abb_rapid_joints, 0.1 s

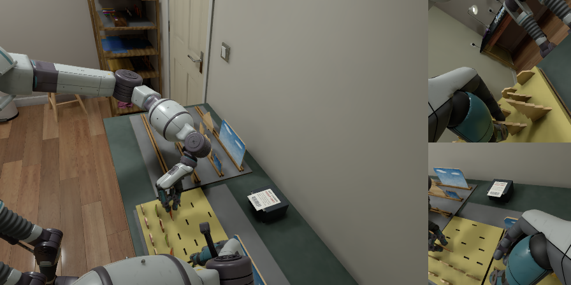R joints 133 49 -132 80 -33 55 172, 747 -278 229, -53 39 -76, 82 46 -34, 19, tips 21 38 153, 30 78 154, 6 78 154. L joints 92 33 -84 84 125 -75 -118, 656 -12 86, 7 -42 -90, 87 46 -15, 0, tips 21 -44 153, 25 -69 156, 9 -56 78. Torso joints 483. Base. Camera 685 -618 881, 13 77 -62, 99 -10 9
T_ROB_R: MoveAbsJ [132.9,49.3,-131.5,80.0,-32.7,55.2,172.1], vmax, fine, tool0;
T_ROB_R: g_MoveTo 19.5;
T_ROB_R: Set_thumb [21.4,38.1,153.1];
T_ROB_R: Set_index [29.7,78.1,154.4];
T_ROB_R: Set_middle [6.0,77.9,154.3];
T_ROB_L: MoveAbsJ [91.9,32.6,-84.1,84.1,124.5,-74.7,-117.6], vmax, fine, tool0;
T_ROB_L: g_MoveTo 0.0;
T_ROB_L: Set_thumb [20.8,-44.0,152.7];
T_ROB_L: Set_index [24.5,-68.8,155.5];
T_ROB_L: Set_middle [8.8,-56.3,78.2];
Set_torso [482.6];
Set_base [0.0,0.0,0.0];

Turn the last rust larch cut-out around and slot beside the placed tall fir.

T_ROB_R: g_MoveTo 19.4;
T_ROB_R: Set_thumb [21.5,38.3,153.7];
T_ROB_R: Set_index [29.7,77.8,154.1];
T_ROB_R: Set_middle [6.0,78.3,155.0];
T_ROB_L: g_MoveTo 9.7;
T_ROB_L: Set_thumb [21.8,-36.2,152.8];
T_ROB_L: Set_index [23.5,-78.7,154.5];
T_ROB_L: Set_middle [8.8,-54.3,84.3];
Set_base [0.0,-0.1,0.0];
